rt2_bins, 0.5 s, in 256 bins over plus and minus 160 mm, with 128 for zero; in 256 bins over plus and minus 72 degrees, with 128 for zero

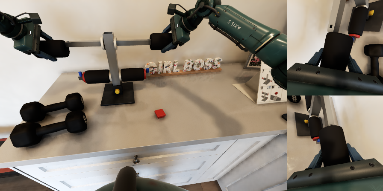R 674 -169 283, 56 49 -67, 77 -1 64, 69. L 674 317 267, 61 -28 -74, -77 1 -64, 69. Base. Head -7 40. Camera 114 -10 445, 76 -9 -64, -12 -99 0

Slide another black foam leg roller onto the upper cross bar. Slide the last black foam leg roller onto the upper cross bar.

0 128 133 128 128 128 127 117 128 128 128 128 128 128 116 128 128 128 128 128
